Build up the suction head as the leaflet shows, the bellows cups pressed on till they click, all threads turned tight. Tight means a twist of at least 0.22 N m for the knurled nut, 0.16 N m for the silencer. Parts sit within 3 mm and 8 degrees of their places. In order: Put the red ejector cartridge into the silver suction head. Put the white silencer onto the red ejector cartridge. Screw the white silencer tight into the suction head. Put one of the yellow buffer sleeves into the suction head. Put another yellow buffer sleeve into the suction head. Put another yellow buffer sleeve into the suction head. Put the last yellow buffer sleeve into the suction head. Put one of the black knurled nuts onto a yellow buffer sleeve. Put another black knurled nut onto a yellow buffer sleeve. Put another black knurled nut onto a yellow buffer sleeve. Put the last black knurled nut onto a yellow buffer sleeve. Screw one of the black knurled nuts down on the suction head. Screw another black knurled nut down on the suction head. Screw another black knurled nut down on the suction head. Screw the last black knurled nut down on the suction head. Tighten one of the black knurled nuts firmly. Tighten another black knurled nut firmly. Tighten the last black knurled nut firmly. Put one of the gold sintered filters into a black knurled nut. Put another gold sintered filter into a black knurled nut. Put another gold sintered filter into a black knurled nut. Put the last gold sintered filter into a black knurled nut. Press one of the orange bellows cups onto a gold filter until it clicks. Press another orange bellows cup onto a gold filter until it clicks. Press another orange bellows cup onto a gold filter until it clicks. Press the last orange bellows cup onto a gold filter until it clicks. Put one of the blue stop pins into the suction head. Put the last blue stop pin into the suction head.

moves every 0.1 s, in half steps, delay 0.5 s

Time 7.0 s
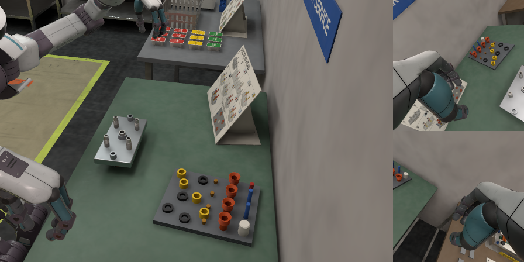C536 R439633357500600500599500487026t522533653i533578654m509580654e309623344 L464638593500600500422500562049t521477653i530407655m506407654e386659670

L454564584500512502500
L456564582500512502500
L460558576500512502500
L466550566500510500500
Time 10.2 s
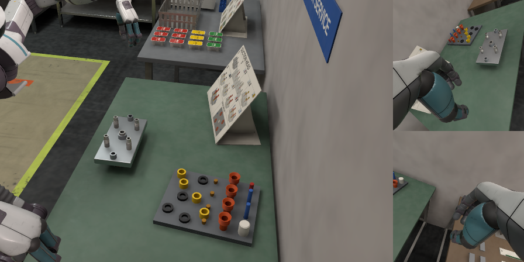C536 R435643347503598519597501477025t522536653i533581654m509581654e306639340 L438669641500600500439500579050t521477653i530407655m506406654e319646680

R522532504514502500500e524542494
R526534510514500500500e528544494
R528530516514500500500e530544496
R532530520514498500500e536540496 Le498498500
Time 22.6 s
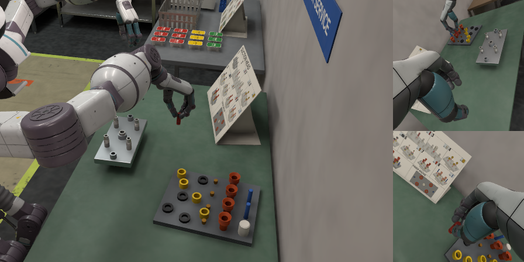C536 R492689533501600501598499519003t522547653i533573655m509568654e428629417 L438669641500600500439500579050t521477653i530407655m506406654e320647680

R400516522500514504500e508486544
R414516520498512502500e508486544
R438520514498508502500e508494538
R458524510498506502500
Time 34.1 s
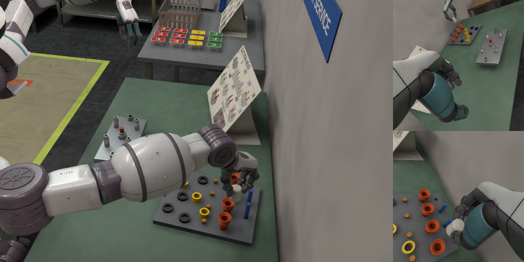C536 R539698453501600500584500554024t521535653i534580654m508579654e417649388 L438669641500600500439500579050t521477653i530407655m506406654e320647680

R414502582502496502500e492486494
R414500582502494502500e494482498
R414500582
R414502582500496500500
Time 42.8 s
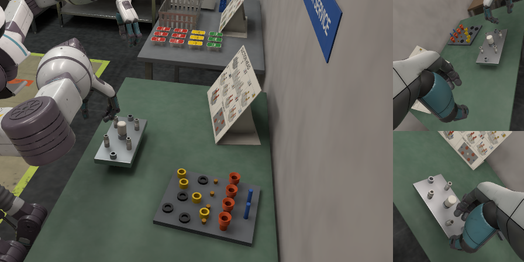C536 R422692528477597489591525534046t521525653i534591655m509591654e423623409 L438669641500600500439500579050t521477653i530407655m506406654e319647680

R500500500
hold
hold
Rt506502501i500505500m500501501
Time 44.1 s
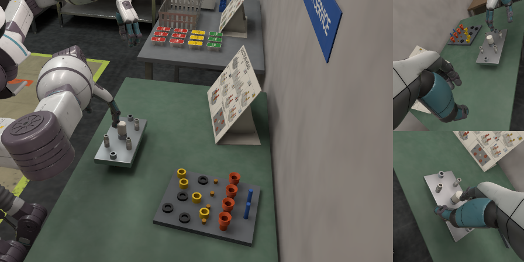C536 R420696526476596487585528544055t588576631i537654641m509649654e423628406 L438669641500600500439500579050t521477653i530407655m506406654e320647680

Rt480479521i503472520m501373466
Rt471476516m501403433
Rt478484508m501460437
Rt486494502i500490505
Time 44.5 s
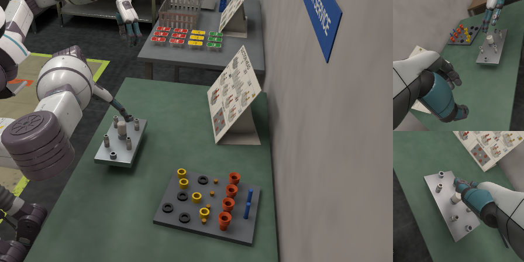C536 R420696526476596487585528544031t577625594i537672625m506681635e423628406 L438669641500600500439500579050t521477653i530407655m506406654e320647680

Rt496496501m500499491
Rm500501493
R500504500
R500510500e500498502
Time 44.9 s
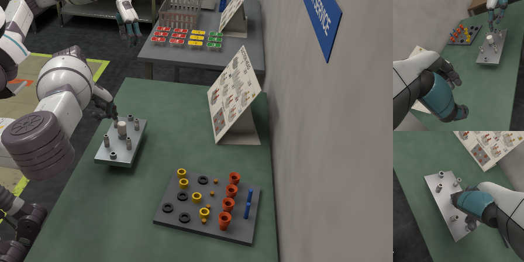C536 R420696526476596487585528545000t552602616i540644646m507550601e423628406 L438669641500600500439500579050t521477653i530407655m506406654e320647680

R500522500t500499500
R500536500
R500544500
R500538500
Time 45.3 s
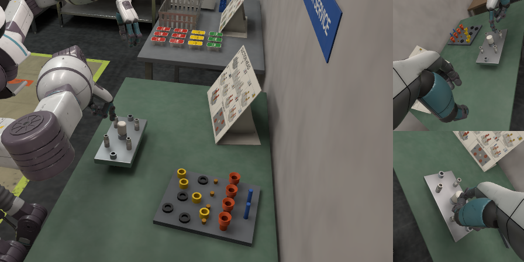C536 R420697526476596487585527545000t544597617i540636650m507549581e423628406 L438669641500600500439500579050t521477653i530407655m506406654e320647680

R500524500
R500512500
hold
hold
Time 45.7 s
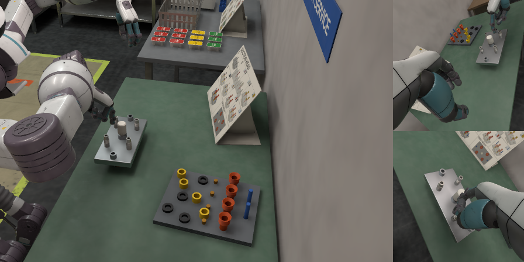C536 R420702526476596487585528545000t544596617i540636650m507550580e424630406 L438669641500600500439500579050t521477653i530407655m506406654e319646680

hold
R514500506
R524500514
R522500522
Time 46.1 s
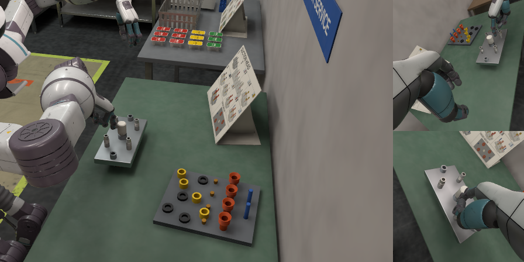C536 R420706526476596487585528545000t544596617i540636650m507550580e425633406 L438669641500600500439500579050t521477653i530407655m506406654e319646680

R514500528i500502499e510492526
R512502528i501505498
R514502526i502507498
R522502522i501509497
R528502516i500511496
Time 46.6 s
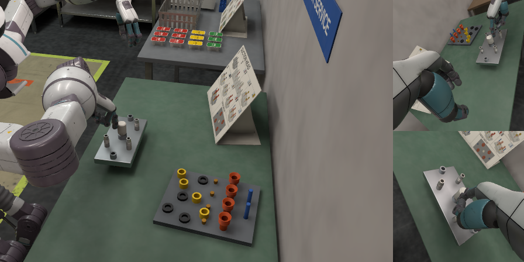C536 R422706527476596487585528545000t544596617i540634651m507550580e426634407 L438668641500600500439500579050t521477653i530407655m506406654e319646680

R530502504i499514495
R530502496i498514495
R528500486i498514495
R524500480i496509496
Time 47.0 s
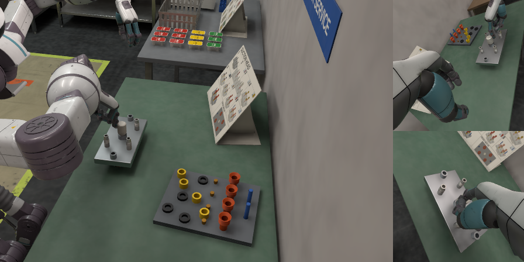C536 R423706532476596487585527545000t544596617i540625653m507550580e427633412 L437668641500600500439500579050t521477653i530407655m506406654e320647680

R516500476i495506498
R506500476i494503498
R496500478i496501500
R492500480i500497501
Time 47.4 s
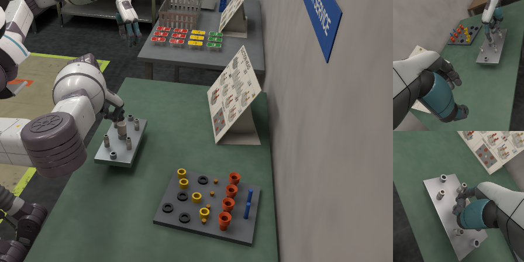C536 R428706535475596487584528546000t544596617i545636649m507550580e428634414 L438669641500600500439500579050t521477653i530407655m506406654e320647680

R486500484i502494503
R482500488i502492504e494494490
R476500494i502490505e496490496
R472500500i503488506
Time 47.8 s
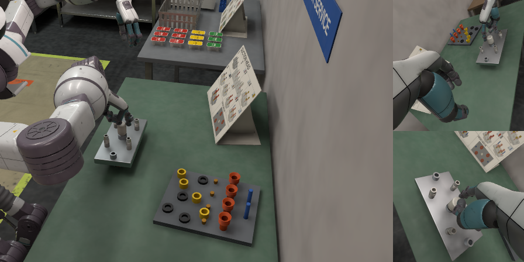C536 R431706530475596487585528545000t544596617i540647645m507550580e427635409 L438669641500600500439500579050t521477653i530407655m506406654e320647680

R470502510i503487506
R472502518i507486506
R478502528i509485506
R484504534i511488504
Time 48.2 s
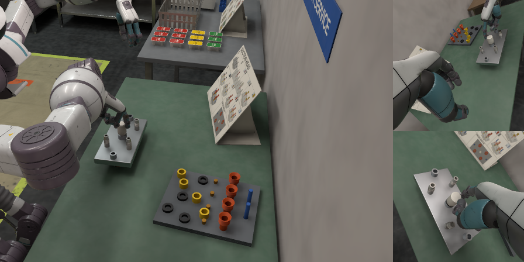C536 R429706527476596488586527544000t544596617i538649644m507550580e425635406 L438669641500600500439500579050t521477653i530407655m506406654e320647680

R492504538i513493502
R508502532i508498500
R518502522i504501500
R522502512i503502499
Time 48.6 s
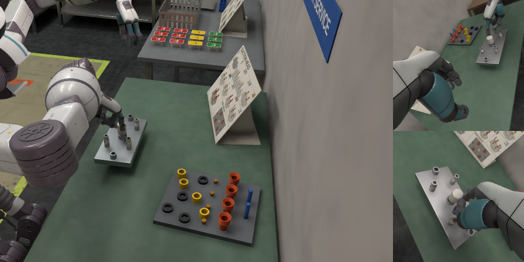C536 R425706527476596488587526541000t544596617i531636650m507550580e426633408 L438668640500600500439500579050t521477653i530407655m506406654e320647680

R522500502i501505498
R526500498i500509497
R526500492i498511497e496500492
R526500486i495512497e492492484
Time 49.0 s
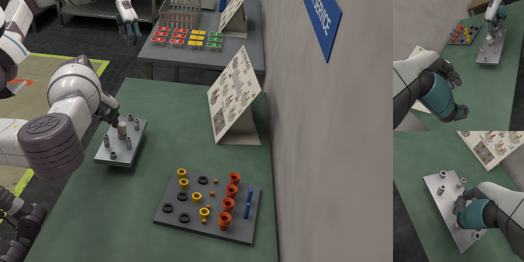C536 R424707533476596487586527544000t544596617i543623654m507550580e428634413 L437669641500600500439500579050t521477653i530407655m506406654e319647680

R522500476i493512497e490496480
R516500468i491511497e488498476
R504500466i490506499e488500472
R492500470i491501500
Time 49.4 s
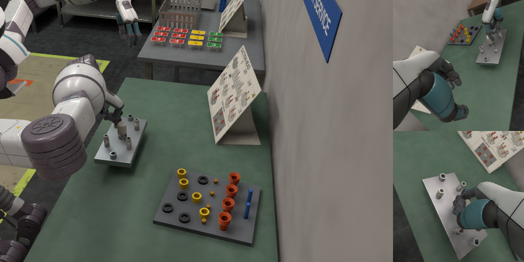C536 R427707534475596487584528546000t544596617i548620654m507550580e429635413 L437668641500600500439500579050t521477653i530407655m506406654e319647680

R482500478i491496502
R476500486i494494503
R474500494i497491505
R474500502i500490505
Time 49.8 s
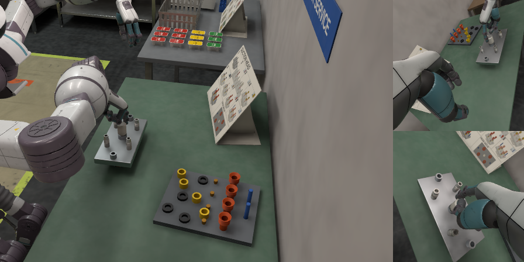C536 R431707532475596487584528546000t544596617i548642646m507550580e427635410 L438669641500600500439500579050t521477653i530407655m506406654e319647680

R474502510i504492504
R476502516i506491504
R480502524i508492503
R486502530i511493502
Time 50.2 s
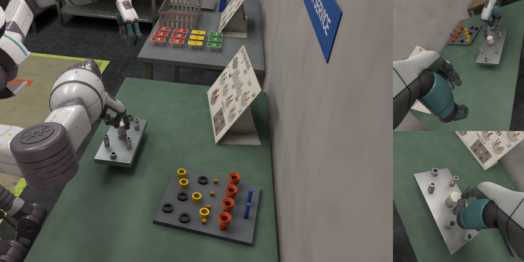C536 R429707527476596488585527544000t544596617i535647645m507550580e425635406 L438669641500600500439500579050t521477653i530407655m506406654e320647680

R492504536i514493502
R498504536i517496501e512502526
R504506536i519502500e510502522
R518504528i514513497
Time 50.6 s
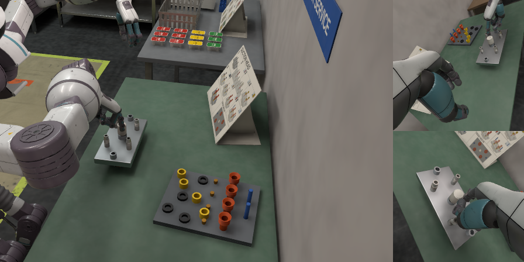C536 R426707527476596488587527542000t544596617i529639649m507550580e425634407 L438668640500600500439500579050t521477653i530407655m506406654e320647680

R528504514i508516496
R532502500i506514495
R526502488i503508497
R520500482i499508497
